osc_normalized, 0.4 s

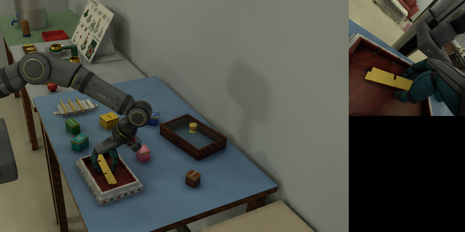R 422 -206 29, 0 2 -100, -92 39 1, 29, tips 13 19 105, 20 60 105, 6 61 105. Base. Camera 153 -1139 771, 41 76 -50, 89 -46 3

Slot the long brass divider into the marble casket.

[0.011, -0.001, 0.030, 0.018, 0.005, 0.035, 0.24, 0.000, 0.000, 0.000, 0.000, 0.000, 0.000, 0.000, 0.000, 0.000, 0.000, 0.000, 0.000]
